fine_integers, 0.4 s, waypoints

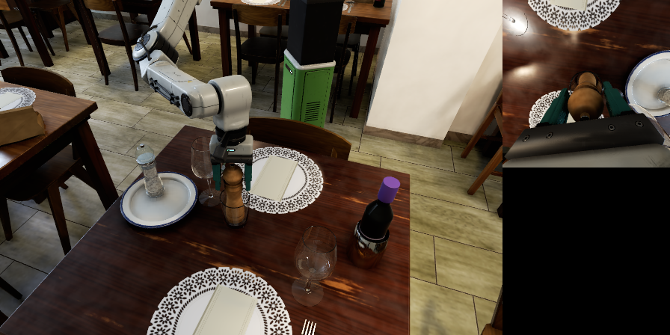R 361 635 143, 5 17 -98, 97 -26 0, 62. Camera 449 1183 694, -18 -72 -67, -97 24 -1
36055,63511,14253,-24072,-18422,-2155,6205

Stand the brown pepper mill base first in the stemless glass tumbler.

35939,63192,16227,-24073,-18418,-2135,7406
